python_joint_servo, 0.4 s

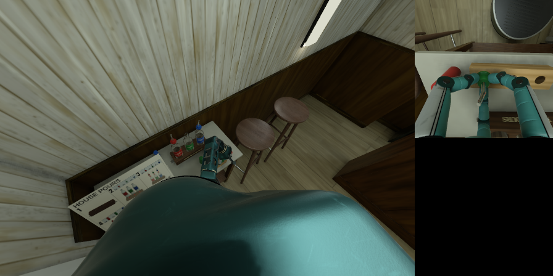R joints 32 16 65 -40 -75 -94, 382 -267 847, 0 0 -100, 32 95 0, 19, tips 0 -19 150, 15 9 150, -15 9 150. Torso joints 835. Base. Camera 92 -28 1715, 47 -22 -85, -41 -91 0
arm.servo_j([0.554, 0.282, 1.137, -0.703, -1.309, -1.647])
arm.gripper.move(0.019)
arm.move_thumb(0.000, -0.019, 0.150)
arm.move_index(0.015, 0.009, 0.150)
arm.move_middle(-0.015, 0.009, 0.150)
torso.move(0.835)
base.move(0.000, 0.000, 0.000)

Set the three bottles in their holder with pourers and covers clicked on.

arm.servo_j([0.553, 0.262, 1.262, -0.688, -1.390, -1.715])
arm.gripper.move(0.004)
arm.move_thumb(0.000, -0.004, 0.143)
arm.move_index(-0.003, -0.002, 0.140)
arm.move_middle(0.003, -0.002, 0.139)
